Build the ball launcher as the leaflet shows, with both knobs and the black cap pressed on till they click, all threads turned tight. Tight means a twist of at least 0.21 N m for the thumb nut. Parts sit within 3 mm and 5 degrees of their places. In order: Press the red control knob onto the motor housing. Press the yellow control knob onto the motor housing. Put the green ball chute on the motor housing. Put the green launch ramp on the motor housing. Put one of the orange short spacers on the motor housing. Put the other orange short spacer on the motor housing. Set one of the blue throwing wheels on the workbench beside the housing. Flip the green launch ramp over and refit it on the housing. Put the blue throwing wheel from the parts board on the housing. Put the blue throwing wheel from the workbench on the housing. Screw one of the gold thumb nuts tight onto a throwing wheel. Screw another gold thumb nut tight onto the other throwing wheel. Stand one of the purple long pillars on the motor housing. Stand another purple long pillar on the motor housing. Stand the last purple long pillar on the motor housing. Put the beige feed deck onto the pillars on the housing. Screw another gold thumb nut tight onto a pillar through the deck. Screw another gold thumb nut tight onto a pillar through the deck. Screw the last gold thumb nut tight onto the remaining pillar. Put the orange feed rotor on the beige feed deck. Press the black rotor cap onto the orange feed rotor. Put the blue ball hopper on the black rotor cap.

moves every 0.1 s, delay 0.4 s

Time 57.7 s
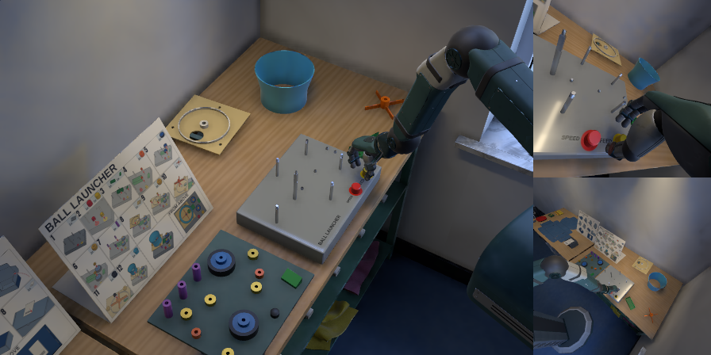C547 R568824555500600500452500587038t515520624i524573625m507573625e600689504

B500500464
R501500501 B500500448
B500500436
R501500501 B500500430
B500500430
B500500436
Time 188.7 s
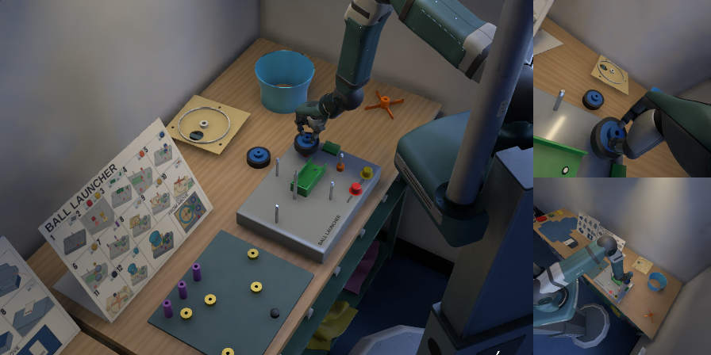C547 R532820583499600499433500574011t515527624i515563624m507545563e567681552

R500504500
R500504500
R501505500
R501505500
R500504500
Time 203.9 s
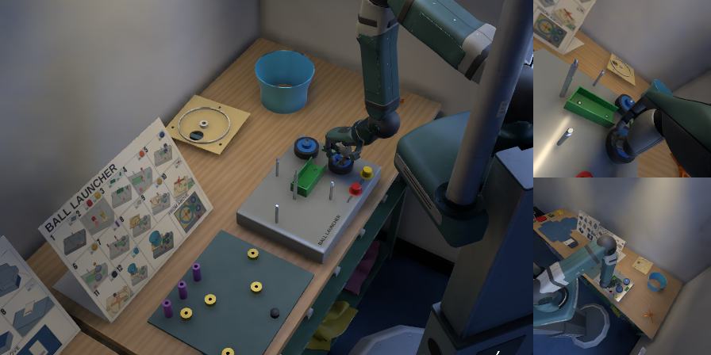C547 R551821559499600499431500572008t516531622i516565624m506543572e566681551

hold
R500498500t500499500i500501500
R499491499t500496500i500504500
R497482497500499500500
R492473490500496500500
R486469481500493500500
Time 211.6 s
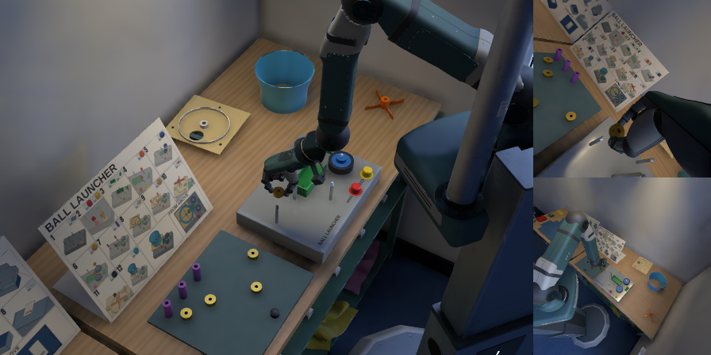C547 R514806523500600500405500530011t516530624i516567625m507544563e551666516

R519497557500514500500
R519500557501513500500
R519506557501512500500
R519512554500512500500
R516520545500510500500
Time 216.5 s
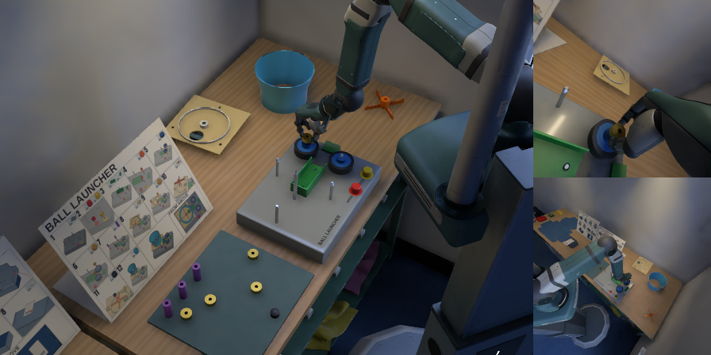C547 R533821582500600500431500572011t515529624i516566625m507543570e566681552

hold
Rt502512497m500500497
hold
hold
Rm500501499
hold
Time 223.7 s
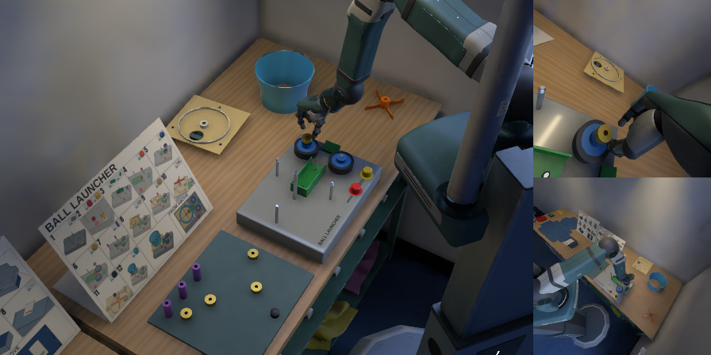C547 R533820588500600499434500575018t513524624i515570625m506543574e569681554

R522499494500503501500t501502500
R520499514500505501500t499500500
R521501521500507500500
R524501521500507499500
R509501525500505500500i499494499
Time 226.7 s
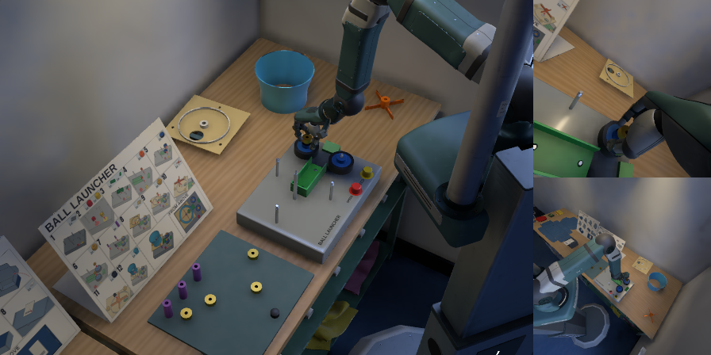C547 R532819578500600500430500571018t516524625i516571626m506543574e565680550

R480501507500498499500
R480501485500494499500
R477499477500493500500
R476499479500493501500
R492499477t508506500
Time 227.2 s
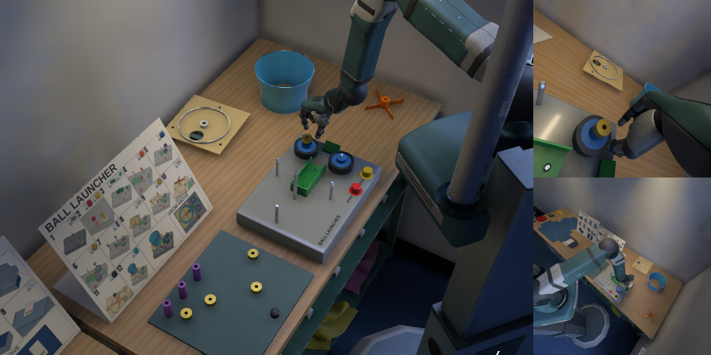C547 R535820589500600500435500576018t515524625i515570626m506543574e570681555

R514500477500499500500t505507499
R523499494500503500500t501502500
R520499514500505500500t499500500
R521500521500507500500
R524501520500507500500
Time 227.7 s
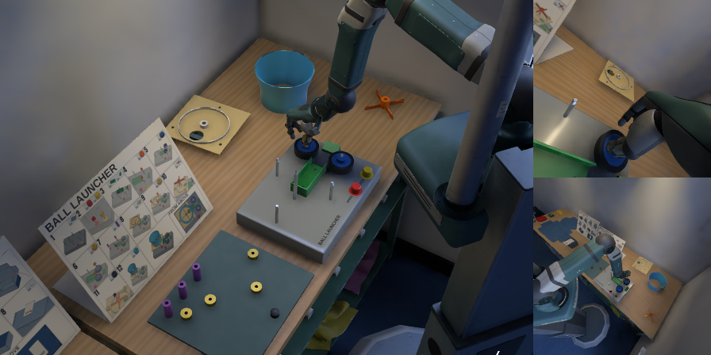C547 R528820578500600500428500569018t516523625i515570626m506543574e564681550

R509501524500505500500
R489501526
R480501508500498499500
R480501486500495499500
R477499477500493500500
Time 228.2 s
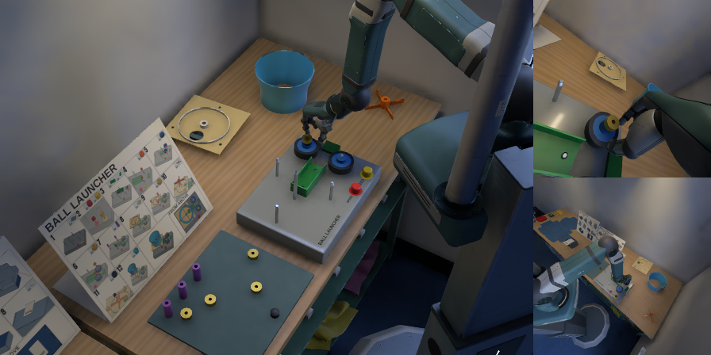C547 R538820584500600500435500576018t516524625i515571626m506543574e569680554

R473499481500493501500
R478500491t508506500
R489501498500498500500t506508499
R499500499t502503500
Rt499500500
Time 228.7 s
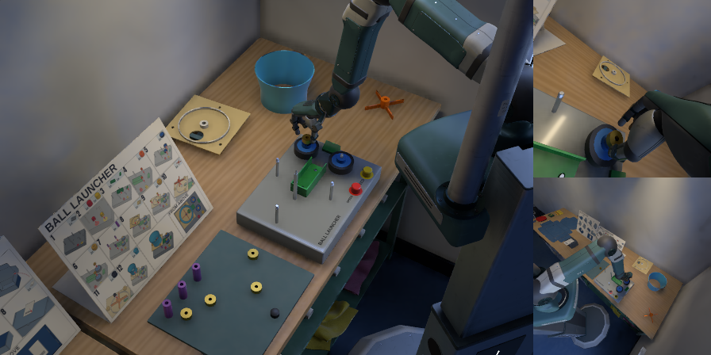C547 R529820583500600499430501571024t510517625i515570626m506543574e566681552

R503499497
R511500490500501500500
R521500487
R524499497500503500500
R522499511500505500500
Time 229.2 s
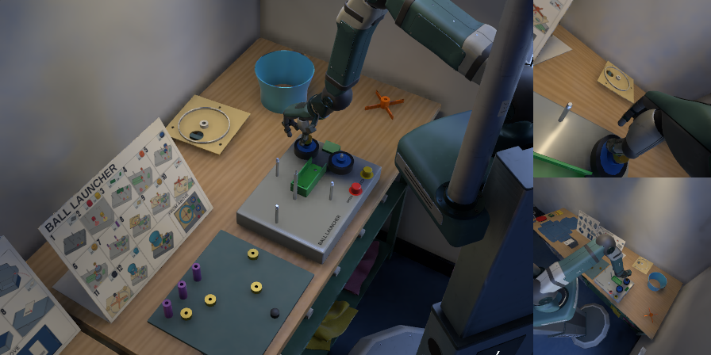C547 R525820581500600500428500569017t516524625i515570626m506543574e564682549

R524500515500507500500
R526501514500507500500
R511501517
R491501518500501500500
R480501506500497499500
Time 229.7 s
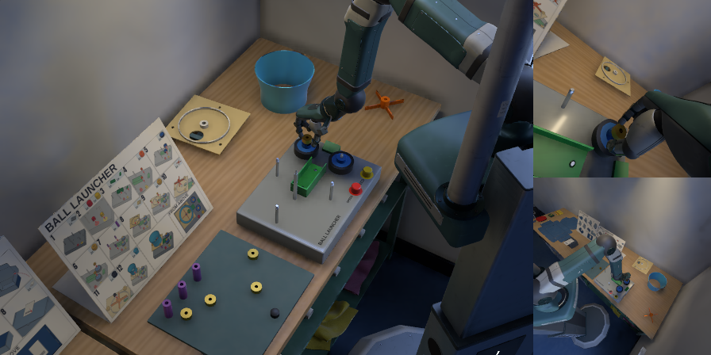C547 R534820581500600500431500573019t515524625i516573626m506543574e566680551

R478501490500495499500
R475500484500493500500
R475499485500494501500
R491499484t504505499
R511499484t502506499
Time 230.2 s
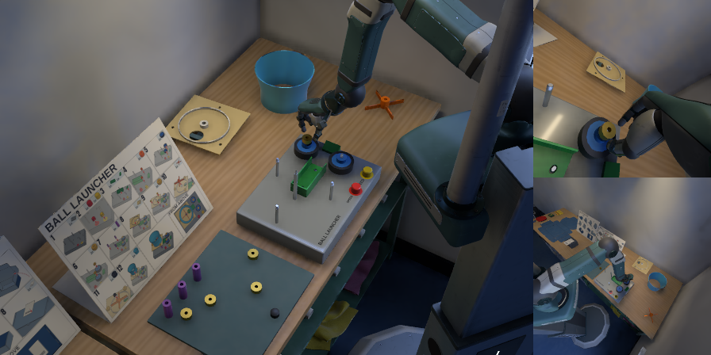C547 R533820586500600499433501574018t515523625i515570626m506543574e568681554

R521499495500502500500t501502500
R522499510500505500500t499500500
R524500515500506500500
R525501513500506500500
R511501516500504500500
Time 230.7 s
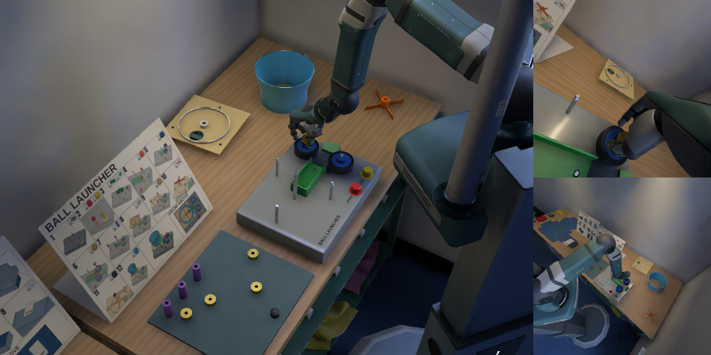C547 R530820578500600500429500570017t516524624i515570626m506543574e564681550

R491501518
R480501506500498500500
R478501490500495499500
R475500484500493500500
R475499485500494500500
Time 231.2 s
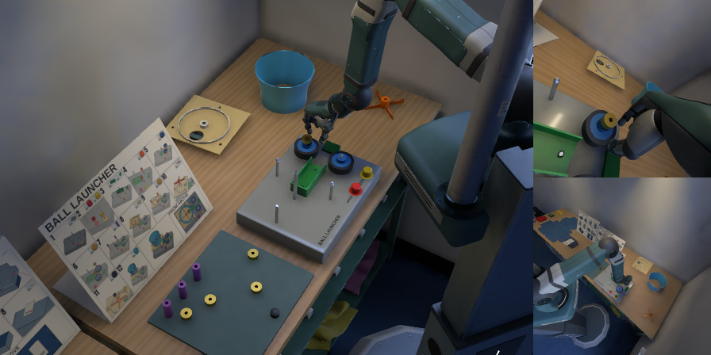C547 R538820585499600500435500576018t515524624i515570626m506543574e569680554

R491499484t504505500
R511499484t503506500
R521499496500502500500t501501500
R522499510500505500500
R524500515500507500500
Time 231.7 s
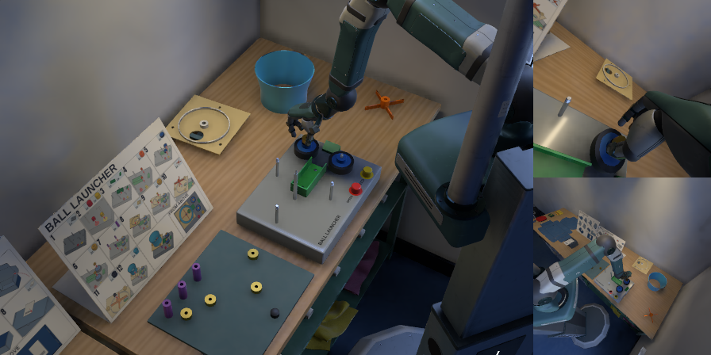C547 R527820581500600499429500570020t514522624i515570626m506543574e565682550

R525501513500506500500
R511501516500504500500
R491501518500501500500
R480501506500497500500
R478500490500495500500
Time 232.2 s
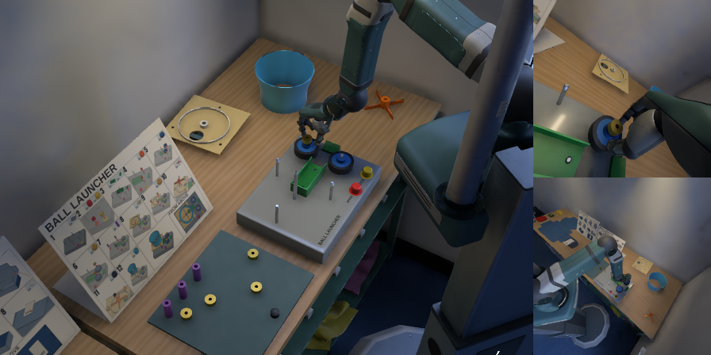C547 R536820582500600499433500575020t515524624i515574626m506543574e567680553

R475500484500494500500
R475499485500494500500
R491499484t503505500
R511499484t502505499
R521499496500503500500t501502500
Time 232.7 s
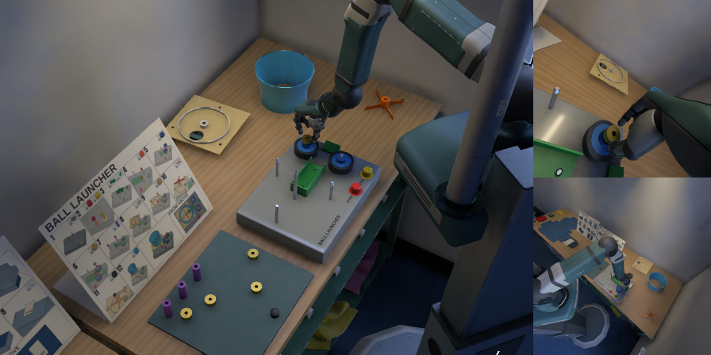C547 R531821584500600499432501573021t513521625i515570626m506543574e567682553

R522499510500505501500t500500499
R524500514500506500500t500499500
R525501513500506500500
R511501517
R491501519500501500500
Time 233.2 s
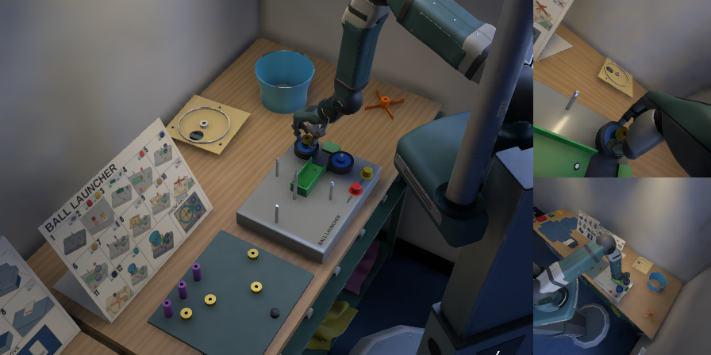C547 R532820579500600500430500572017t516525624i515570626m506543574e565680550

R480501506500497499500
R478501490500495500500
R475500484500494500500
R474499485500494500500t503502500
R488499488
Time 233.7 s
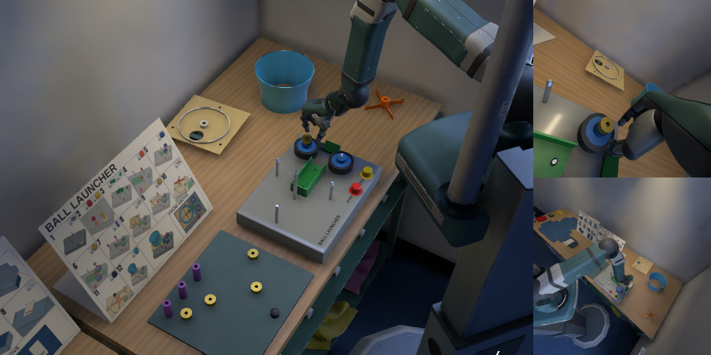C547 R536820587500600500435500576018t516524624i515570626m506543574e569681555

R507500491500500500500t503506500
R518500500500503501500t501502500
R518500508500504501500
R510500509500503500500t499499500
R503501504
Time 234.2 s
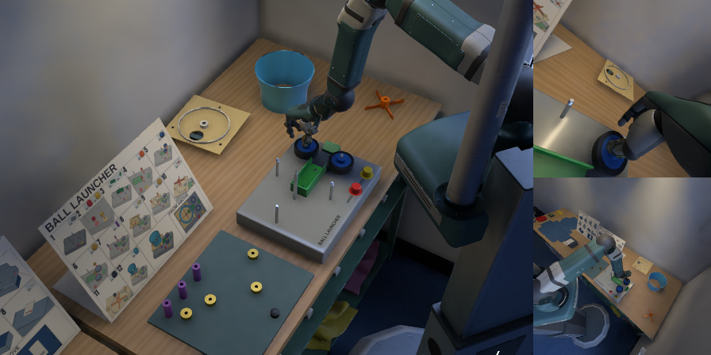C547 R527821580501600500428501570018t515523624i515570626m506543574e564682550

hold
hold
R501499500501499500500i500501500
R500500500503494498500
R499500499506489495500
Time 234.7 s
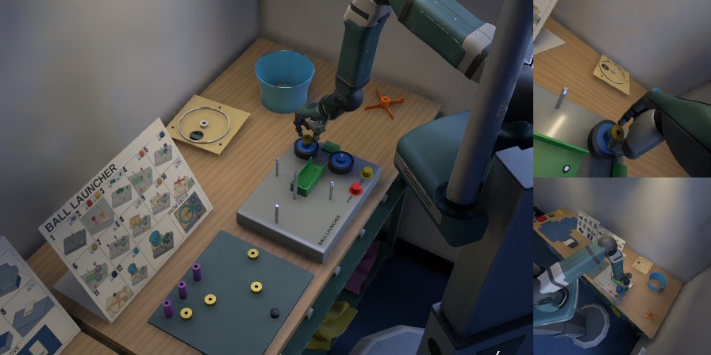C547 R532821582500600500431500573018t515524624i515570626m506543574e566681552

R499501499507486494500
R499501498508486494500
R499502498508486494500
R499502498508487494500
R499501499505491496500
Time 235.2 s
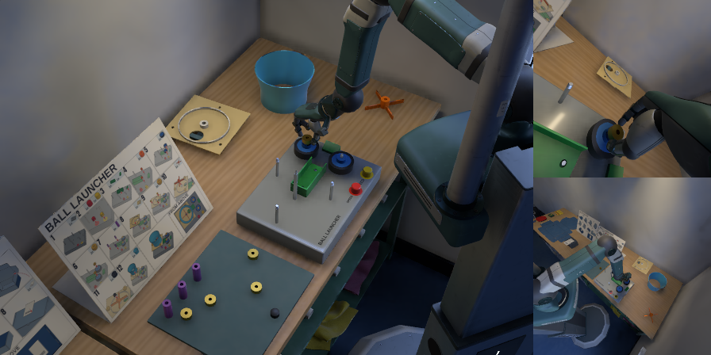C547 R532821582504600506424499566018t515524624i515571626m506543574e566681552

hold
hold
Rt500505500i500494500
hold
Rt500505500i500494500
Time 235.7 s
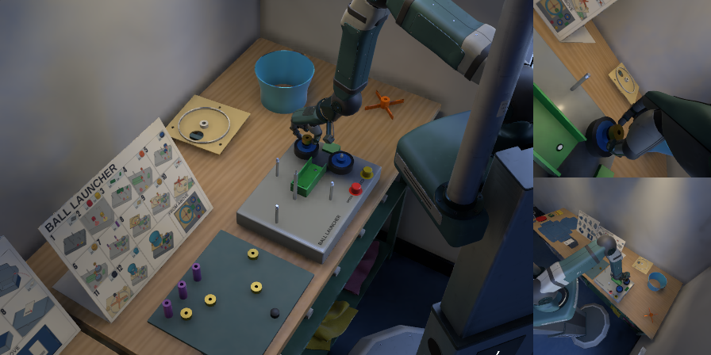C547 R532821582511598519413500549018t515524624i515571626m506543574e565682551

Rt500499500i500496500
Rt500507498i500493498
Rt501513496i501488496m500500497
Rt501518495i502485495
Rt501512497i502490497m500500497
Rt500507498i501494498m500500497
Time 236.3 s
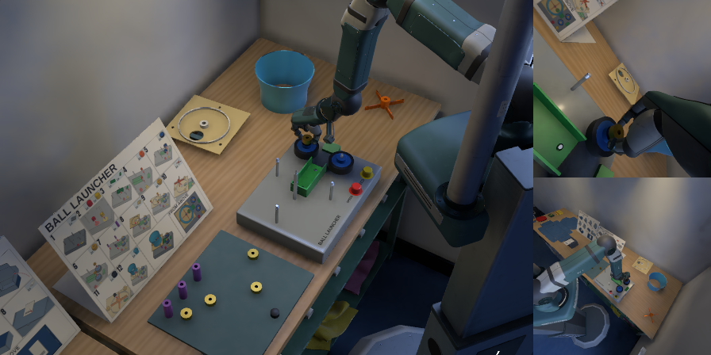C547 R532821582510598518413500549014t515525625i515566626m506543574e565682551

R500500500m500500497
Rm500500497
Rm500500497
hold
Rm500500497
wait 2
Rm500501499
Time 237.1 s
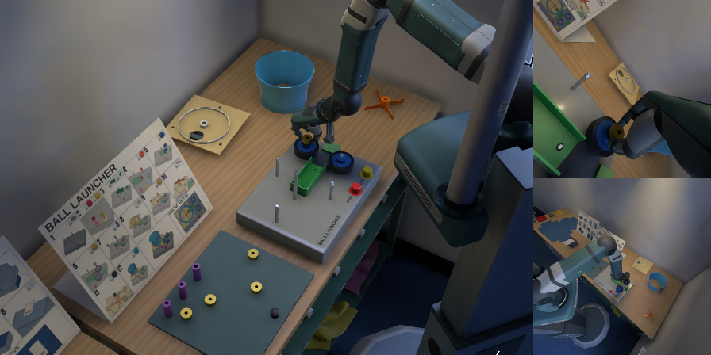C547 R532821582511598518413500549013t515527624i515565625m506544567e565682551

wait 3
Rt501508498i502492498m500500501
Rt500496500i500504500m500500502
Rt498495500i501505500m500500503
Rt492497500i506503500m500500503
Rt487502500i513498500m500500503
Rt485507500i515493500
Rt489508500i510492500m500500502
Rt499511500i502490499
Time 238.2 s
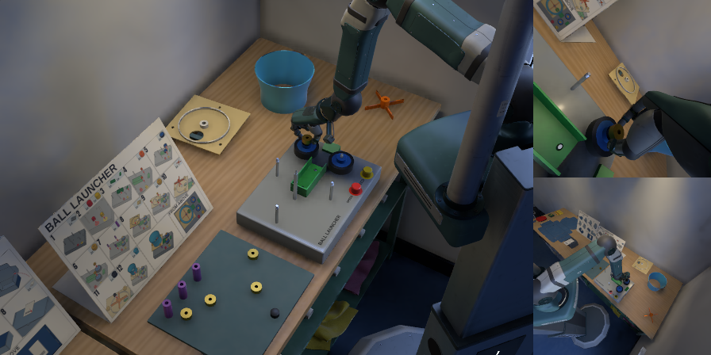C547 R532821582510598518413500549017t515524624i516568625m506544566e565682551

Rt508514499i494486497
Rt512516498i491484495m500500501
Rt514510499i493488496
Ri493488495
Rt514510498i493488495
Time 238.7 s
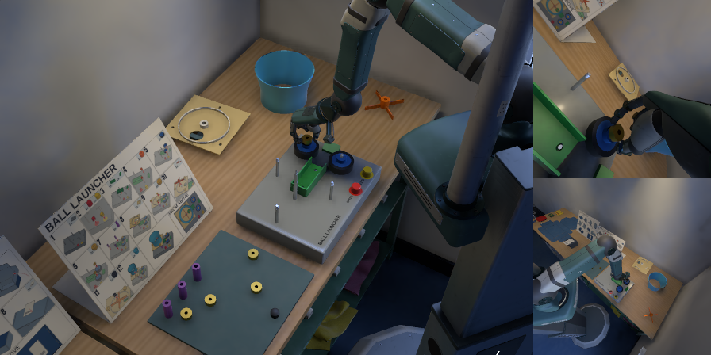C547 R532821582511598518413500549006t498531624i532560625m506544569e565682551

Rt514511497i492488494
Rt515512496i492488494
Rt516513496i493488494m500500501
Rt517514496i495487495
Rt517515495i496487495
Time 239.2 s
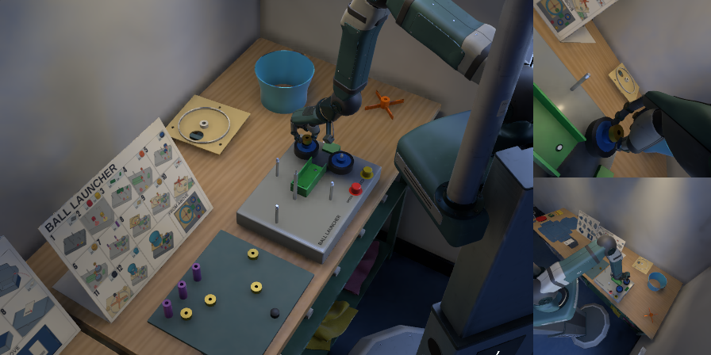C547 R532821582510598518413500549005t502532624i527559625m506544570e565682551

hold
Rt511496501i496504500
Rt511494501i498507500
Rt508494500i499507500
Rt498497500i504504500
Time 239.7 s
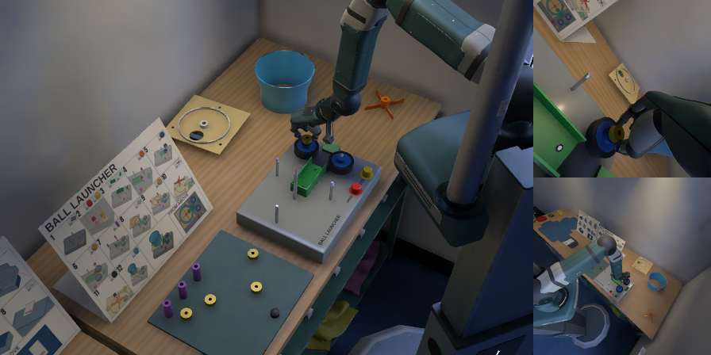C547 R532822582510598519413500549009t504529623i518562625m506544571e565682551

Rt490501500i511500500
Rt485506500i515495500
Rt486508500i513493500
Rt495509500i505491500
Rt505513500i496487498
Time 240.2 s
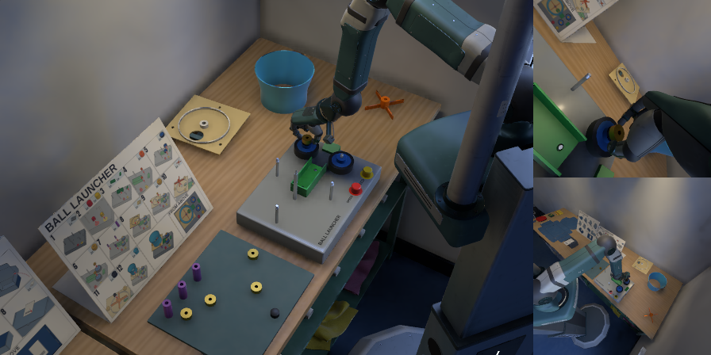C547 R532821582510598518413500549019t512523624i518569625m506544571e565682551

Rt512516498i491484495
Rt514510499
hold
Rt514509498i494489495
Rt514510498i493489495
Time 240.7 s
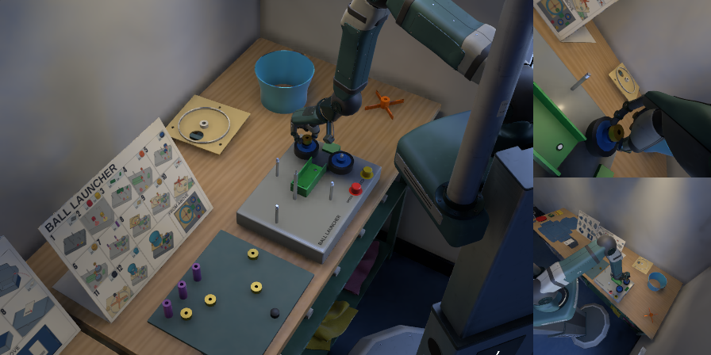C547 R532821582511598518413500549002t501534624i530558625m506544571e565682551

Rt516511497i493489495
Rt517511497i493489495
Rt518512496i494489495
Rt518513496i494488495
Rt518514496
Rt514497501i495504500
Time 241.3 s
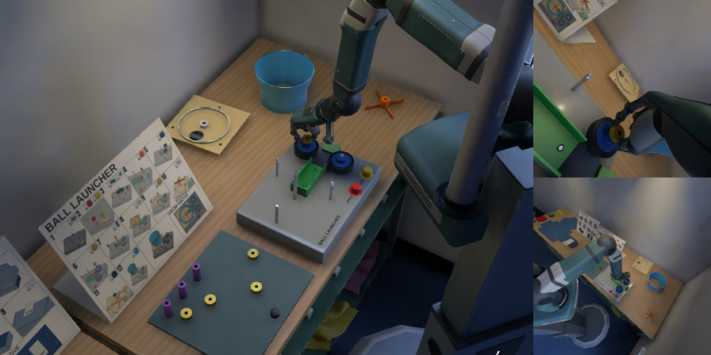C547 R532822582510598518413500549004t501532623i525559625m506544571e564682551

Rt514495501i497507500
Rt511494501i498508500
Rt503497500i502505500
Rt492499500i508501500
Rt486504500i514497500
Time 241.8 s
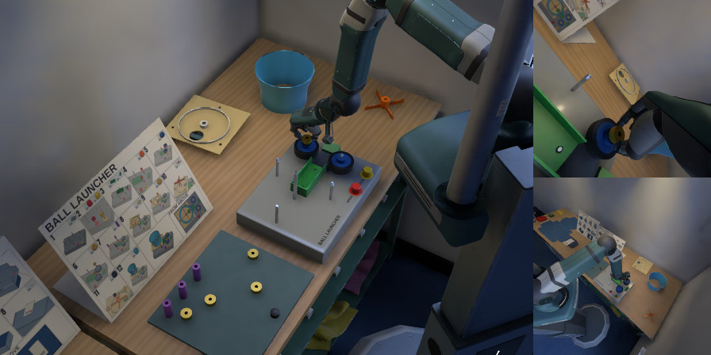C547 R532822583510598519413500548009t504528623i517561624m506544571e564682551

Rt485507500i514493500
Rt491509500i508492500
Rt501511500i500489499
Rt510515499i493485497
Rt512515498i491484495
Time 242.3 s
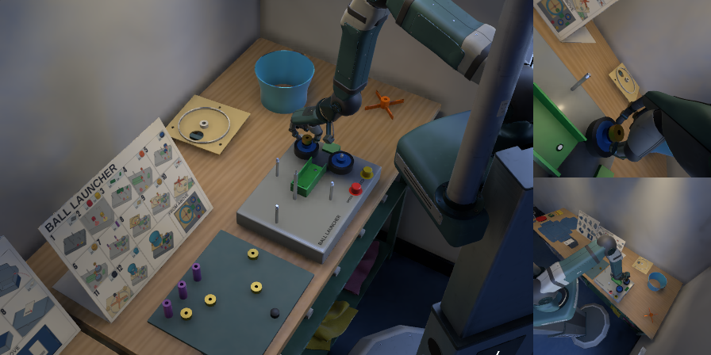C547 R532821582510598518413500549018t507524624i524568625m506544571e565682551

Rt513509499i493489496
hold
Rt513509498i494490495
Rt514510497i493490495
Rt515511496i493489494
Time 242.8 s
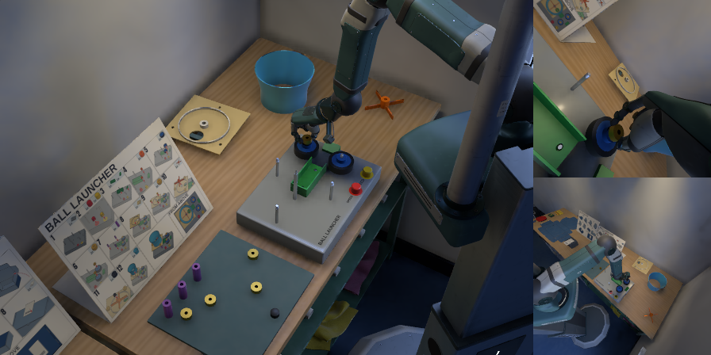C547 R532821582510598518413500549002t502534624i529558625m506544571e565682551

Rt516512496i493489495
Ri494489495
Rt518514496
Rt519515496i497489496
Rt516511497i498492497
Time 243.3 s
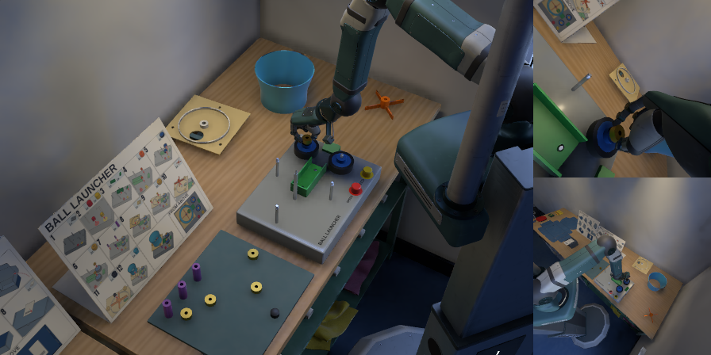C547 R532822582510598518413500549004t501532623i524559624m506544571e564682551

Rt515501501i497502500
Rt515494502i497509501
Ri499509501
hold
Rt502498500
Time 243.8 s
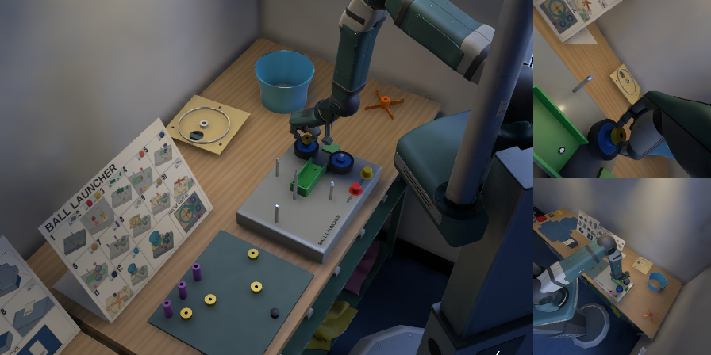C547 R531822582510598518412500548009t500529622i518560624m506544571e564683550

hold
Rt500501500
Rt500501500m500500501
Rt500500501m500499503
hold
